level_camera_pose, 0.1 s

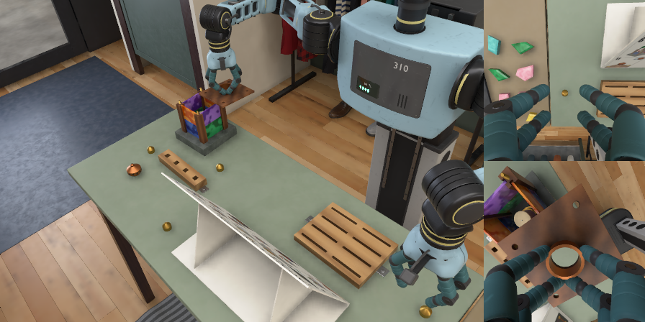R -116 688 1083, 0 100 -1, 99 0 13, 32, tips 19 -23 131, 19 25 131, -19 8 127, -19 -7 127. L 241 643 370, 0 100 0, -67 0 74, 34, tips 19 25 131, 19 -25 131, -19 -25 131, -19 25 131. Base. Camera 895, -6 67 74, 100 10 0
R471672521500600499599500513032t500500500i500500500m500500500r500500500 L560661343500600500433500574034t500500500i500500500m500500500r500500500 B500500500

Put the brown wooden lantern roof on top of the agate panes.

R470675529500600500599500513017t500516494i500474490m500495497r500503498 L560661342500600500433500574034r500501500
